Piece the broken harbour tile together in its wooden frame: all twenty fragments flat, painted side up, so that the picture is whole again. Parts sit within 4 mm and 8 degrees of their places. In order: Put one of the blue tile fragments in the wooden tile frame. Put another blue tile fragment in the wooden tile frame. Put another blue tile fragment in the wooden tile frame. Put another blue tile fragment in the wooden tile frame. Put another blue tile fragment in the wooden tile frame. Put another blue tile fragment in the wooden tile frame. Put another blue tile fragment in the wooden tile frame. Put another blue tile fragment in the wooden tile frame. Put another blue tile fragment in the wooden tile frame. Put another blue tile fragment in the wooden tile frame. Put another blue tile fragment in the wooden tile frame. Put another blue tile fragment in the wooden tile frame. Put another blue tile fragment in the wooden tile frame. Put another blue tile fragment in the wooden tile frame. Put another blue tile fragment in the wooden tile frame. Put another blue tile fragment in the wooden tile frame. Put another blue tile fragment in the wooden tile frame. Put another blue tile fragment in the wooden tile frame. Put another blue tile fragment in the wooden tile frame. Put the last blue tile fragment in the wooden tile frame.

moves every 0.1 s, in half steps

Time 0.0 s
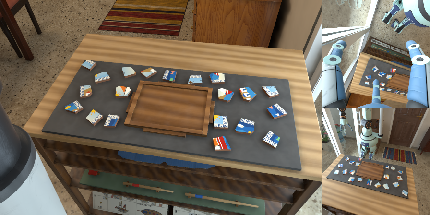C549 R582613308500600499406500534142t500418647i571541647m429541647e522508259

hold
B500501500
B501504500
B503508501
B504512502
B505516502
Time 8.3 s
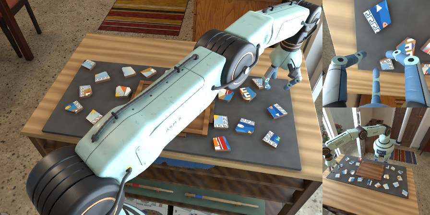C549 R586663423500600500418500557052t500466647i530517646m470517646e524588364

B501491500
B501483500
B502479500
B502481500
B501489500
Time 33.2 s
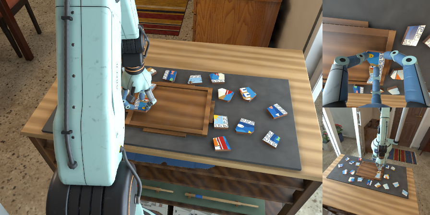C549 R470665406500600500419500559041t500472646i526514646m476514646e471529357

R499502501500504500500t500505498i492497497m508495497
R499504504500508500500t500504499i492497498m507496498
R500510503500506500500i493497498m506496498
R499514501t500503499i494498498m506497498
R499512501
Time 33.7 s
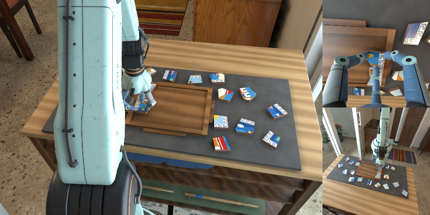C549 R470667406500600500421500562041t500472646i526514646m475514646e471530358

R497508503m505497498
hold
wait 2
Rt500502499i496499499m504498498
R500498500t500498500i500501500m500500499
R500496500t500494500i504503500m496503500
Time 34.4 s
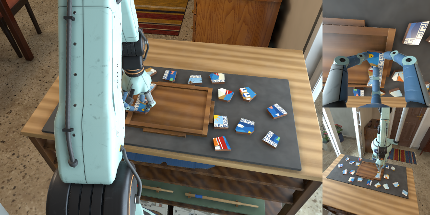C549 R469668406500600500421500562042t500471646i526514646m475514646e471531359

R500494500t500493501i505504501m494504501
R500488500
R496480499500504500500
R477470489500520500500
R454470476500540500500
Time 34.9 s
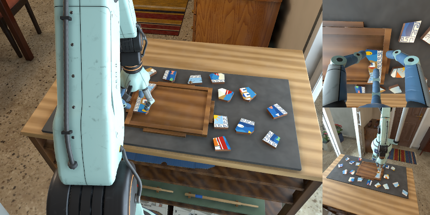C549 R467663406500600500425500567054t500464647i530518647m470518647e470528356

R422486460500568500500
R401506451499586501500
R418522459499570501500
R450532475499544501500
R478534491499520501500
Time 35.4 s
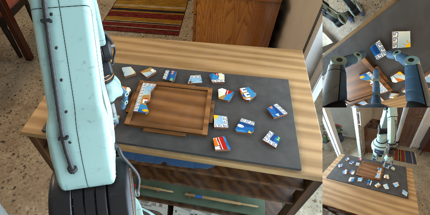C549 R448665395501600500474500597055t500464647i530518647m469518647e460526353

R494530497
R499526499
R500518500501500501500
R500510500
hold
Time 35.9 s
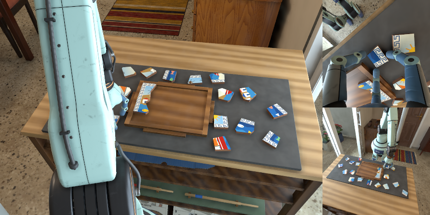C549 R447671395500600500477500597055t500464647i530518647m469518647e460530358

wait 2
Rt500505500i495497500m504497500
hold
Rt500505500i495497500m505497500
Rt500505500i495497500m505498500
Rt500501500i499499500m501500500
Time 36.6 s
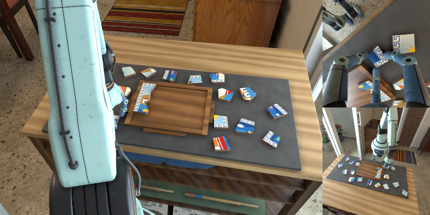C549 R447671395500600500477500597045t500470647i526515647m473515647e460530358

Rt500504498i495497498m505497498
Rt500506498i492495497m508495497
Rt500506498
Rt500506499
hold
Rt500505499i493497498m506497498
Ri492496498m508497498
R500502500t500504499i491495497m509496497
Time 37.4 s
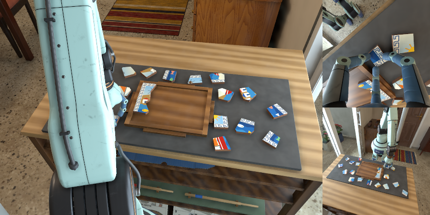C549 R447670395500600500477500597035t500476645i522512646m476512646e460529357

Rt500505498i490495496m510496496
R500500500
hold
R500498500
hold
R500496500
hold
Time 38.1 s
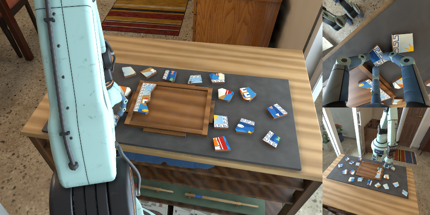C549 R447670395500600500477500597035t500476645i522512646m477512646e460529357

R500494500
R501488499
R504480498500494500500
R510472501500480500500
R519468504500460500500
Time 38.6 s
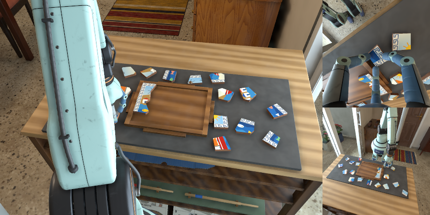C549 R449665395500600500466500594035t500476645i522512646m477512646e461526354

R527468503499438499500
R537476504500418500500
R544488506500402500500
R548496507501394499500
R548500507501392499500
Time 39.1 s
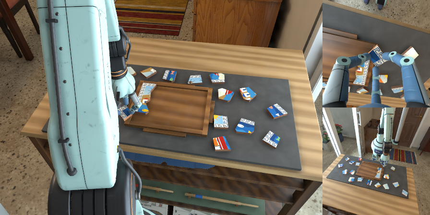C549 R460660397500600500407499537035t500476645i522512646m477512646e466524350

R544500506499400499500
R537500504499416499500
R527504503501436499500
R517512502501458499500
R510518501500478500500
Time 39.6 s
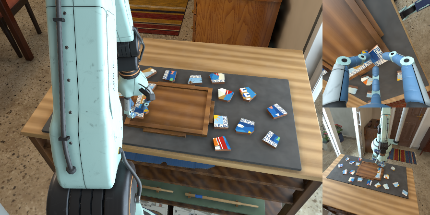C549 R467662398500600500403500477035t500476645i522512646m477512646e470525351

R504518501
R501514501
hold
hold
hold
R500502497t500504498i491496496m509496497
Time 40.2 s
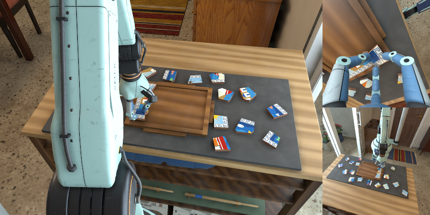C549 R468665398500600500403500476035t500476645i522512646m477512646e470526353

R500504497t500503499i492496497m508497498
R500506500i493497497m507497498
R500508500m507498498
R500506503t500501500i496499499m504499499
R500504503t500501500
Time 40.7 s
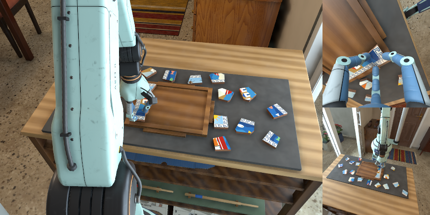C549 R468666398500600500403500476035t500475646i522512646m477512646e470527355

R499504501t500500499
R500506500i497499499
R500506500m503500499
R499506501t500501501
Rm503499499
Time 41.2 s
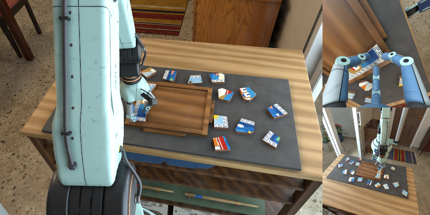C549 R468668398500600500403500476032t500475645i520511645m479512645e470528356

Rt500502500i496498499m504498499
Rt500504499i496497499m505498499
Rt500503501i499499502m502499502
Ri499500502
Rt500502501i498499501m502499501
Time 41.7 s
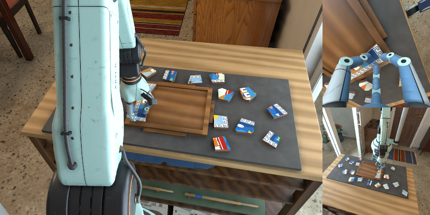C549 R468668398500600500403500476025t500479647i517510647m482510647e470528356

Rt500504500i496498500m504497500
Rt500505500i496498500m505497500
Rt500505500i496498500
Rt500505500i496498500m505498500
Rt500505500i496497500m505497500
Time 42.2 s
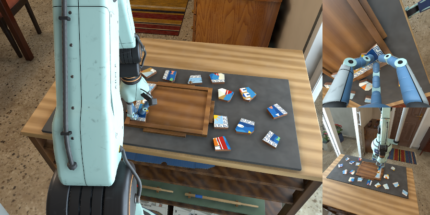C549 R468668398500600500403500476011t500486646i512507647m488507647e470528356

Rt500505500i496497500m505497500
Rt500505500i496497500m505497500
Rt500505500i495498500m505497500
Rt500505500i495498500m505497500
Rt500502500i498499499m502499499
Rt500505498i494497497m506496497
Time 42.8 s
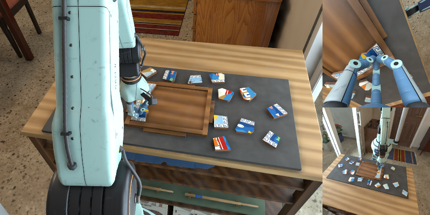C549 R468667398500600500403500476000t500492647i507504647m493504648e470528356

R500500500i493496496m507496496
Rt500501499i497498498m503498498
R500498500t500488500i509506500m491505500
R500498500t500478500i521513500m478512500
R500496500t500476500i524514500m476514500
R500490500t500482499
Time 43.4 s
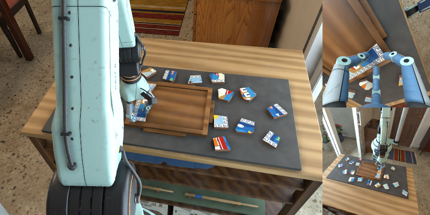C549 R468667398500600500403500476044t500470647i526515647m474515647e470528355

R500482500
R507476507500506500500
R520470516500516500500
R541476533500530500500
R560490550500546500500
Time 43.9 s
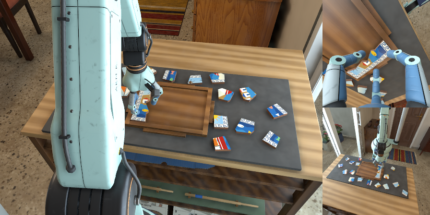C549 R474660404500600500400500493057t500464646i532518647m469518647e472526352

R578498565500560500500
R592500578500570500500
R599500582500576500500
R600500583499578499500
R599500582500576497500
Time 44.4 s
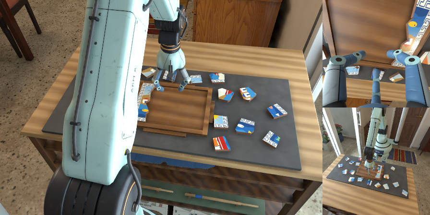C549 R499660425499600499418500557057t500464646i532518647m469518647e483536362

R599500582501576499500
R590504574501570499500
R577510561501558499500
R554514545501542499500
R533516529501526499500
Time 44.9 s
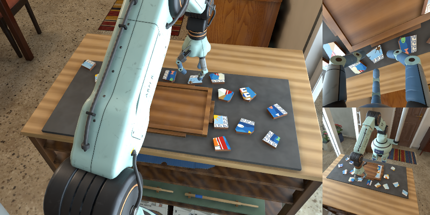C549 R519663441499600499459501591057t500464646i532518647m469518647e493552372

R516512515501514499500
hold
hold
R500500500
hold
R500506500
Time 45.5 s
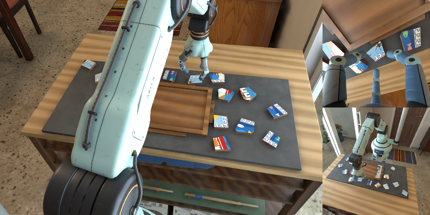C549 R520664443500600500462500593057t500464646i532518647m469518647e494554373

R500512500
R500518500
R500522500500498500500
R500522500
R500520500
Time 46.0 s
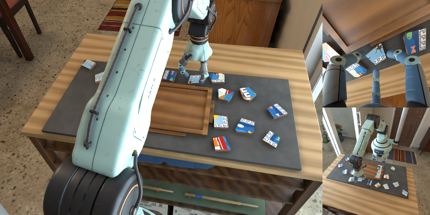C549 R520669443500600499462501592057t500464646i532518647m469518647e495557375

R500516500
R500512500
R500508500
hold
hold
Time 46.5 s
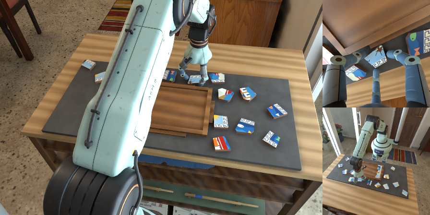C549 R520672443500600499462500592057t500464646i532518647m469518647e495559376

Ri499499500m502499500
Rt500504501i495497500m505497500
hold
Rt500505500i495497500m505497500
Rt500506500i495497500m505497500
Rt500502499i499499499m502499499
Rt500505499i495497498m506497498
Rt500507498i492496497m509495497
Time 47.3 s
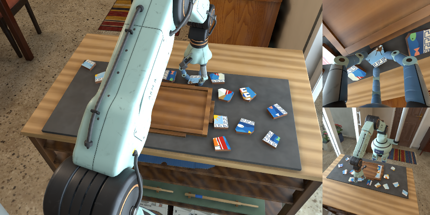C549 R520671443500600499462500592045t500469647i527515646m474516647e495558376

Rm508495497
Ri493496498
Rt500507498i494496498m505495498
Ri494496498m506495498
R501502499t500505498i493496498m507494497
Rt500505499i492495498m508494497
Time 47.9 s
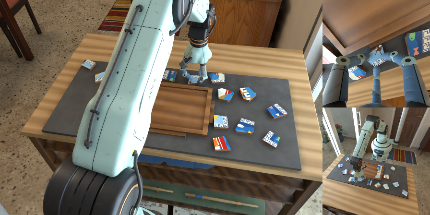C549 R520671443500600499462500592037t500474646i523514646m477515646e495558375

R501500499t500506498i491494497m509493496
hold
R500500500
R500498500
hold
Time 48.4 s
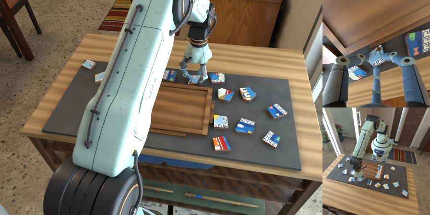C549 R520671443500600499462501592036t500473646i522513646m479514646e495558375

R500496500
R500496500
R500492500
R500488500
R487480493500502500500
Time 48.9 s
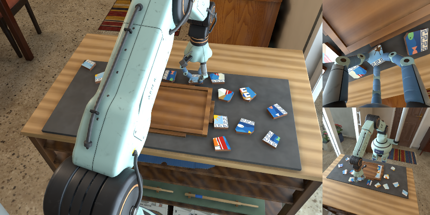C549 R520669443500600500462500592035t500473646i521513646m479514646e495557375

R467472485500506500500
R434464474500512500500
R403464461500518500500
R387472454500520500500
R391488455500518500500
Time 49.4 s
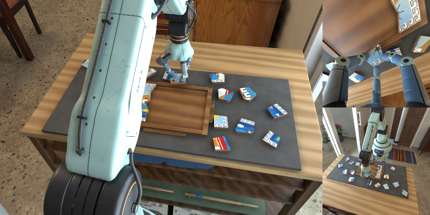C549 R501661434501600500473500596034t500473646i520512645m479514645e484543368

R413504465499516501500
R444516478499510501500
R470520488499506501500
R490518496
R499512499
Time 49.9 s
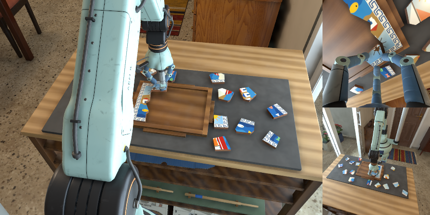C549 R487664429501600500482500598034t500473646i520512645m479514645e478539367

R500506500
hold
hold
hold
R499502504496500502500t500506498i495497498m506494497
R495502509494502503500i496498498
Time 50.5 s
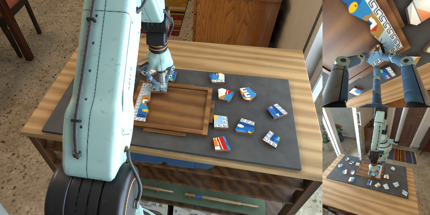C549 R487665429500600499482501598034t500473646i520512645m479514645e479541368

R496504507496502504500t500505498m505495498
R499506501i497498498
R500510500500500500500m504495498
R500510500t500504499i498499499
R500508503
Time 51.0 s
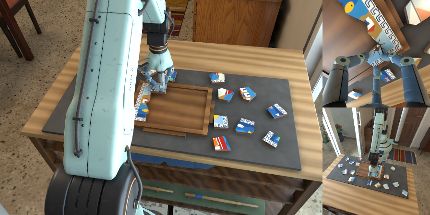C549 R486667430498600497483503598034t500473646i520512645m479514646e479543369

R499508504
hold
hold
Rt500502499i502501501m501497499
Rm500498500
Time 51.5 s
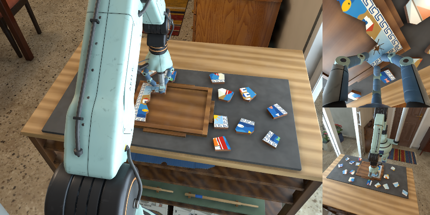C549 R486668430498600497483503598033t500472646i519511644m480514645e479544370

Ri503501501
Rt500499500i504502501m497499500
R500498500t500494500i508505501m493502500
R500496500t500491501i510506502m490504501
R500496500i508505501
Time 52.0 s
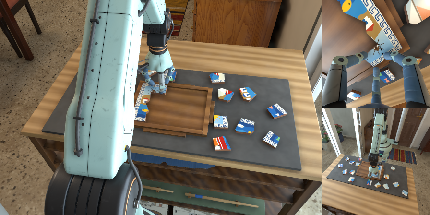C549 R486667430498600497483503598047t500467646i527515646m473515646e479543370

R500494500
R500488500
R500484500m499501500
R500484500
R500488500
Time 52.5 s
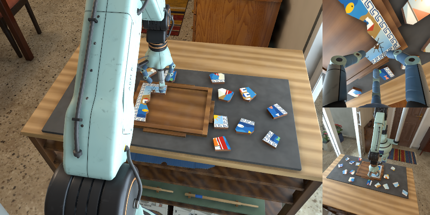C549 R486664430498600497483502598057t500464647i531518647m469518647e479542368

R500490500
hold
hold
hold
B500502500
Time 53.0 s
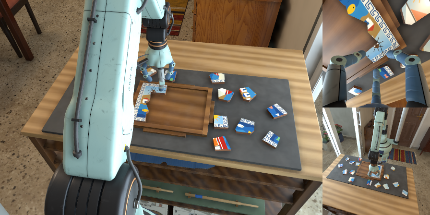C549 R486663430498600497483503598057t500464647i531518647m469518647e478541368

B499509500
B499517500
B498522500
B498521500
B499515500
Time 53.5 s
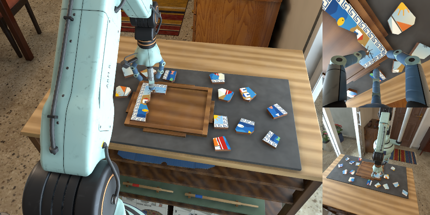C549 R476663432499600497483503598057t500464647i531518647m469518647e470541370

hold
hold
hold
hold
hold
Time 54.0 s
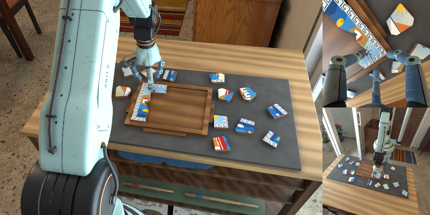C549 R476663432498600497483503598057t500464647i531518647m469518647e469541370

hold
hold
R486490509500504500500
R467482521500508500500
R440486537501514499500
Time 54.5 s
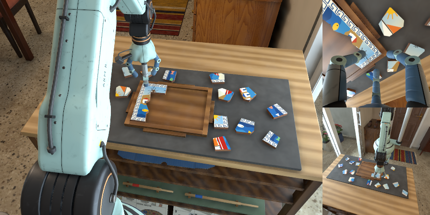C549 R472661435498600497487502599057t500464647i531518647m469518647e467541370

R418496549501522499500
R400500563500526500500
R388500570500528500500
R379502573501530499500
R379500573501532499500
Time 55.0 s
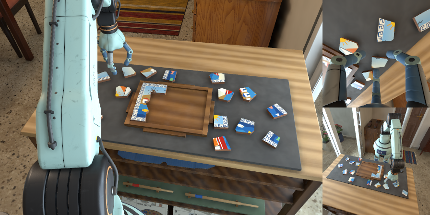C549 R442660453500600498513502599057t500464647i531518647m469518647e454551379

R379500576503532500500
R385502573503530500500
R399510564503526500500
R418518552503520500500
R446526534503514500500
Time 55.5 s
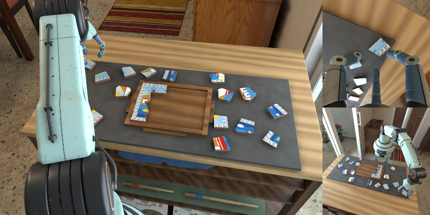C549 R415663469501600499536501593057t500463647i531518647m469518647e438575388

R470530521501508501500
R486532512
R496532504
R499526501
R500520500
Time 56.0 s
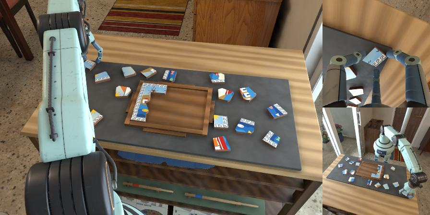C549 R412671471500600499539501592057t500463647i531518647m469518647e435586390

hold
hold
hold
Rt500506500i496497500m504497500
hold
Rt500506500i496498500m504497500
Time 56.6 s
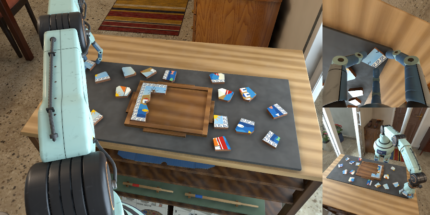C549 R412671471500600499538500592050t500468647i529516647m471516647e435587390

Rt500506500i496498500m505498500
Rt500501500i496498500m501500500
Ri496498500
Rt500505498i497498499m505497498
Rt500509497i494497497m509494497
hold
Ri494497498
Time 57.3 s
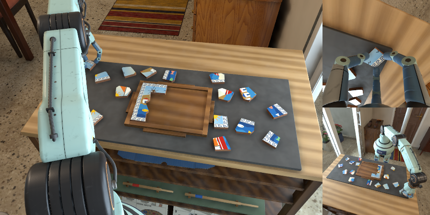C549 R412671471500600500538500592037t500475645i524513645m476514646e435587390

Ri495497498m506496498
R500502500t500504499i493497498m507495498
Rt500505498i492496497m508495497
R500500500t500506498i491495497m509494497
R500498500
R500496500
R500496500
R500496500
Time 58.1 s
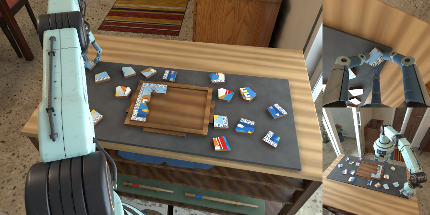C549 R413670471500600499538500592037t500475646i523513646m476514646e435586390

R500494500
R500488500
R507480496
R522472488500498500500
R545466476500494500500
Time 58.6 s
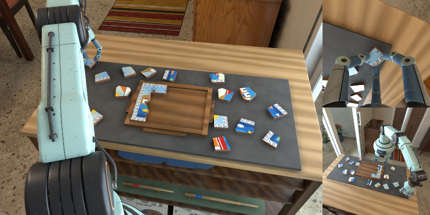C549 R414666470500600500538500593037t500475646i523513646m476514646e436580389

R567462464500490500500
R588470453500488500500
R604486444500486500500
R611496440500486500500
R611500440499486499500
